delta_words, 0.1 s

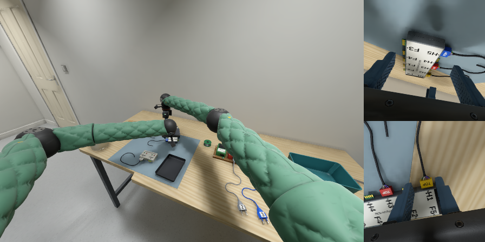R -128 531 911, -3 100 0, -1 0 100, 34. L -69 527 708, 1 79 62, -100 1 0, 86. Camera 598, 0 49 87, 100 0 0

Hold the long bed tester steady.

R right 0 L down 1 tipaway 0
